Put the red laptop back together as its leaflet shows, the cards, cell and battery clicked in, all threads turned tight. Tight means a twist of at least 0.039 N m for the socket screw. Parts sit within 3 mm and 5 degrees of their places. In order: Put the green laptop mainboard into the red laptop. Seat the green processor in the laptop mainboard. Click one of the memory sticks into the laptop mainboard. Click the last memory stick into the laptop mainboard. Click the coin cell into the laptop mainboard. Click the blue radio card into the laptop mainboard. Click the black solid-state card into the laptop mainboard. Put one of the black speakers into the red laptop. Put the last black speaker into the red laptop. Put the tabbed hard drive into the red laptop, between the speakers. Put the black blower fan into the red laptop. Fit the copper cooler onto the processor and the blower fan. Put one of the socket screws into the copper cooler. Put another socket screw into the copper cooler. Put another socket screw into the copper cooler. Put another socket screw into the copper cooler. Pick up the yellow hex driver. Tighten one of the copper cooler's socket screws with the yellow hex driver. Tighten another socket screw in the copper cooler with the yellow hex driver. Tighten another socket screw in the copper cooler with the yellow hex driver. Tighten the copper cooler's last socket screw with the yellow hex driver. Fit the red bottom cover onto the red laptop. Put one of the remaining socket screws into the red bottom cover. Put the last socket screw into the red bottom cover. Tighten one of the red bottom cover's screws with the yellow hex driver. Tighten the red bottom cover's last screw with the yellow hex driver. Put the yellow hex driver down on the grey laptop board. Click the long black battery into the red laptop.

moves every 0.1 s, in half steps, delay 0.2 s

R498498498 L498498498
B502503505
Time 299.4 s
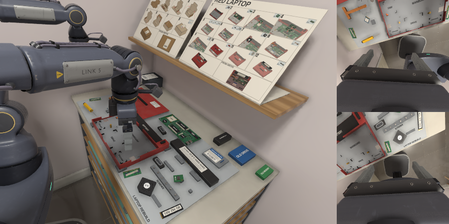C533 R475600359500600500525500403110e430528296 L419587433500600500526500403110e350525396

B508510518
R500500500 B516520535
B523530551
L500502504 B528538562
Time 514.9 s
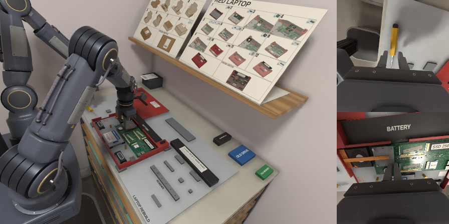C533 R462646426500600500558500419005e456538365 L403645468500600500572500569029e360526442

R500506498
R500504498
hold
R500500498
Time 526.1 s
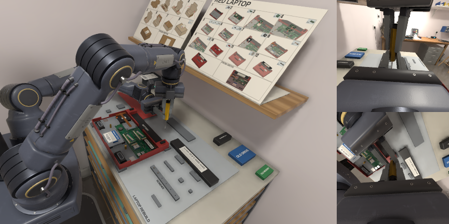C533 R507610411500600500600500510016e468536344 L508613410558500419419500442019e401603484

hold
hold
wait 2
L485498515
L471500537502500502500
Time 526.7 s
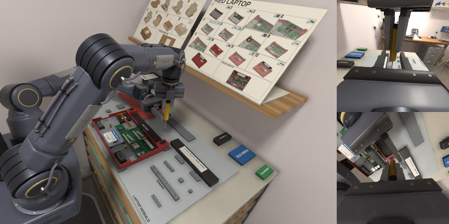C533 R507610411500600500600500510016e468536344 L508613410558500419419500442040e401603484

L460504555511500507500
L455512562521500514500
L454520554536500523500
R496500498502496500500 L450530548545500530460
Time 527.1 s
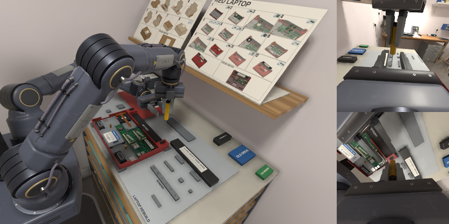C533 R507610411500600500600500510016e468536344 L501615420558509419419500442040e393595488

R482502503502478500500 L440530545541500529500
R463504509500452500500 L426534548532500523500
R439506519500424500500 L412534552526500518500
R426510524500404500500 L408536552521500516500
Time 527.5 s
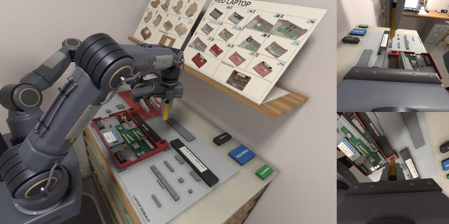C533 R504610412500600500596500526016e468536343 L488621430553542426419500441040e383572485

R420512525500392500500 L406536552521502516500
R416514527500388500500 L404536552521502516500
R414514527500388500500 L404536552521500514500
R414512527500388498500 L410536548521500514500
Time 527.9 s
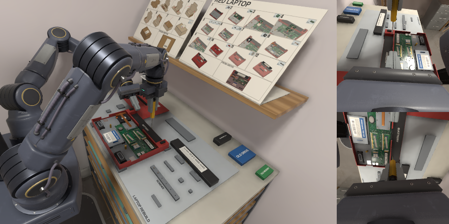C533 R488613417500600500554500584016e468536343 L469629441547558434419500442000e370562482

R416512525500388500500 L434546530517502513500
R418512525500390500500 L460556507513502509500
R428518522500402500500 L489556489506500505500
R441522517500422500500 L505542484
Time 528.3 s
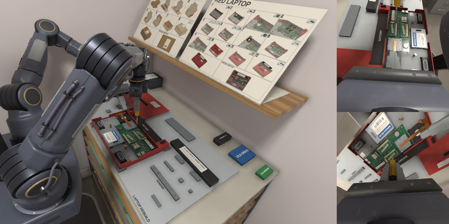C533 R470616423500600500476500597016e469537347 L455639448542570442419500442000e363558480

R463528509500452500500 L507530485
R486526503 L503520494
R498516498 L502510496
R500506496500500502500
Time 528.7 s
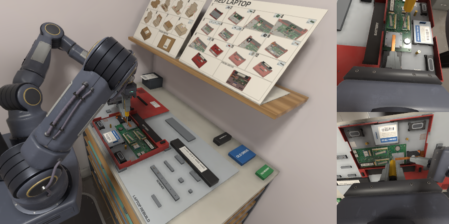C533 R462621426500600500442500581016e470540351 L456646446541570442419500442000e366561482

hold
hold
hold
hold
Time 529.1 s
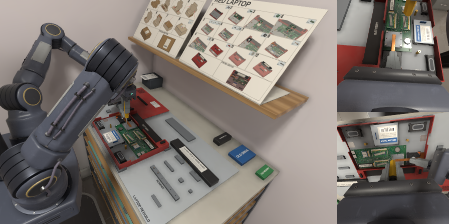C533 R462622426500600500442500581016e470540351 L456646446541570442419500442000e366561482

R502496498
hold
R502498496
hold
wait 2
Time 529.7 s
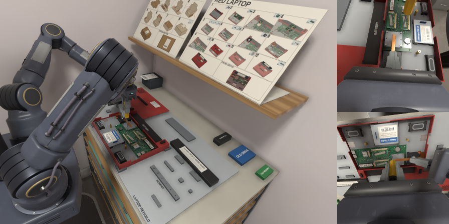C533 R462622425500600500442500581016e470540351 L456646446541570442419500442000e366561482

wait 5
R500504498
R498508496
R500512496e508508501
R500512496
hold
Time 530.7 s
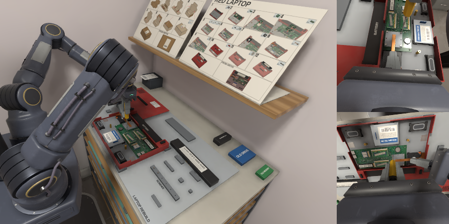C533 R462624425500600500442500581016e471541351 L456646446541570442419500442000e366561482

hold
R498502498500546500500
R498502498500592500500
R500502500500614500500
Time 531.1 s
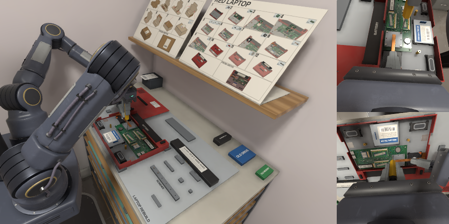C533 R462624425500600500452500588016e471541351 L456646446541570442419500442000e366561482

R500502500500620500500
R500502500500618500500
R500502498500618500500
R500502498500618500500
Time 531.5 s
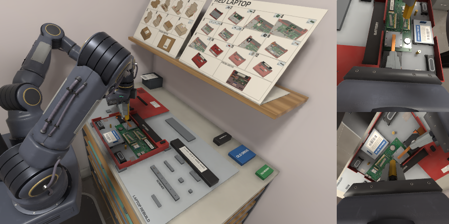C533 R462624426500600500531500595016e465537353 L456646446541570442419500442000e366561482

R502502498500618500500
R502502498500618500500
R502502498500620500500
R502502498500620500500
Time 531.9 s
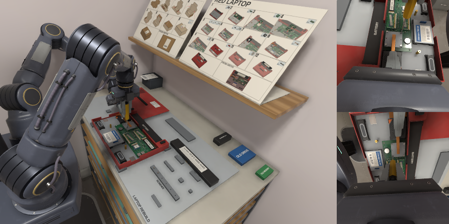C533 R462624426500600500591500541016e459534354 L456646446541570442419500442000e366561482

R502502498500618500500
R502502498500620500500
R502502496500620500500
R502502496500620500500
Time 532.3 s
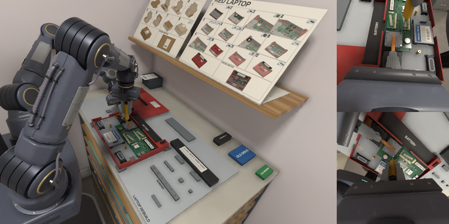C533 R463624426500600500592500460016e453532356 L456646446541570442419500442000e366561482

R500502496500618500500
R500502496500620500500
R500502496500618500500
R500502496500618500500
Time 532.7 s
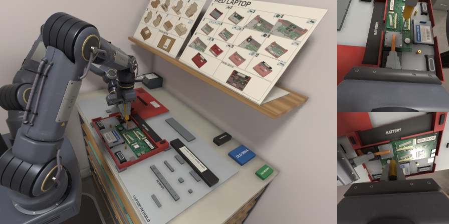C533 R463625426500600500530500405016e446530358 L456646446541570442419500442000e366561482

R500502496500618500500
R500502496500618500500
R498502496500618500500
R498502496500618500500
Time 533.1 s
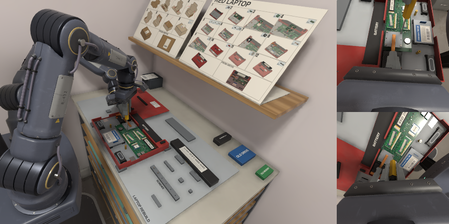C533 R463625425500600500449500414016e439529360 L456646446541570442419500442000e366561482

R498502496500618500500
R498502496500618500500
R498502496500620500500
R498502496500618500500e440510531
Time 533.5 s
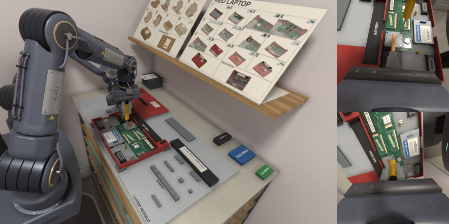C533 R463625425499600500402500481016e431529363 L456646446541570442419500442000e366561482

R498502496498610500500e421518543
R498500498498574498500e433520538
R498498498498524498500e464512521
R500496496500482500500e487504507
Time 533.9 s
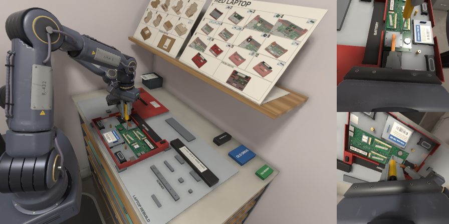C533 R462625425500600500413500550016e419531370 L456646446541570442419500442000e366561482

R502492496500452500500
R502492496500418500500
R502494498500392500500
R502496498500378500500
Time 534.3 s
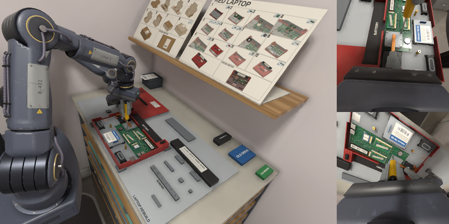C533 R462624425500600500402500521016e419531369 L456646446541570442419500442000e366561482

R502498500500374500500
R500498500500374500500
R500498498500374500500
R500498498500378500500
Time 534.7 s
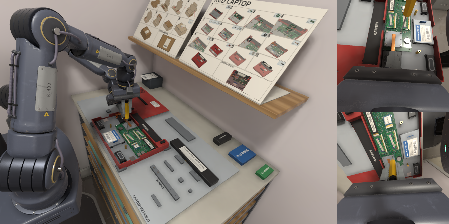C533 R463623425500600500422500437016e429529364 L456646446541570442419500442000e366561482

R500498500500374500500
R500498500500376500500
R500498500500374500500
R500500498500376500500
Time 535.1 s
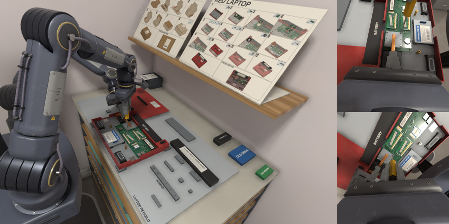C533 R463623426500600500499500400016e437528361 L456646446541570442419500442000e366561482

R500500498500378500500
R498500498500374500500
R498498500500376500500
R498498498500376500500
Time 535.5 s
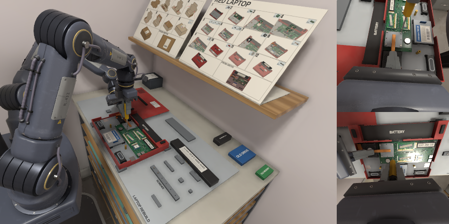C533 R463623426500600500578500437016e445529358 L456646446541570442419500442000e366561482

R498498498500376500500
R498498498500376500500
R498498498500376500500
R498500496500374500500
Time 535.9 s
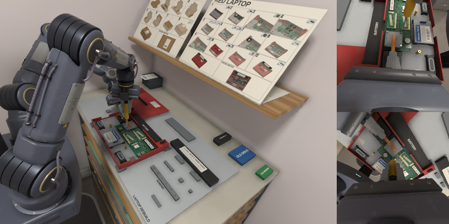C533 R462623426500600500598500520016e452531355 L456646446541570442419500442000e366561482

R498500496500376498500e524510494
R500500496500378498500
R500498496500376500500
R500498496500376500500
